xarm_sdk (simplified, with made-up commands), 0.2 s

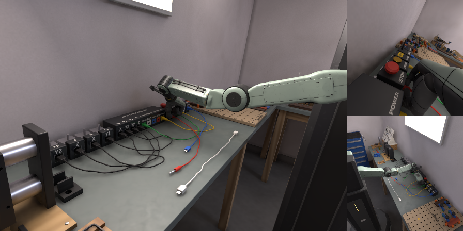R -53 -769 21, -8 -17 -98, -99 8 6, 0, tips 19 45 127, 24 69 131, 8 54 76, -14 52 68. Base. Camera 888 -149 425, -79 -51 -33, -57 82 9
arm.set_servo_cartesian([-52.6, -769.0, 20.7, 176.2, -10.1, -94.0])
arm.set_gripper_position(0)
arm.move_thumb(18.5, 45.0, 127.4)
arm.move_index(24.3, 69.2, 130.7)
arm.move_middle(8.2, 53.7, 75.6)
arm.move_ring(-14.3, 51.6, 68.0)
base.move(0.0, 0.0, 0.0)

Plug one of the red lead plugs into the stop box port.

arm.set_servo_cartesian([-52.8, -766.2, 21.4, 176.2, -10.0, -94.0])
arm.move_thumb(17.5, 45.0, 127.4)
arm.move_index(24.3, 68.2, 130.7)
arm.move_middle(8.2, 53.7, 75.5)
arm.move_ring(-14.4, 51.6, 67.9)
base.move(0.1, 0.0, 0.0)
